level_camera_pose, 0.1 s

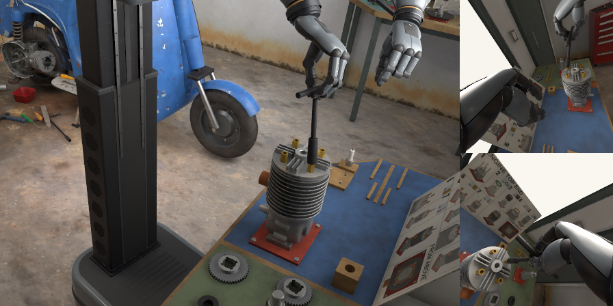R 199 376 805, -14 95 -28, 80 -6 -59, 0, tips 17 38 123, 24 51 124, 6 53 124, -13 56 120. L 384 411 979, -27 95 -14, -4 13 99, 8, tips 17 -30 123, 25 -63 125, 6 -44 75, -13 -40 66. Base. Camera 755, 5 55 83, 100 -9 0
R550594451486595472580494441000t500500500i500500500m500500500r500500500 L596603495473595486496513599008t500500500i500500500m500500500r500500500 B500500500

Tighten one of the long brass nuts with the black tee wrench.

R550593450485596475580497440000t500526488i499490496m500487492r500496498 Li500499500
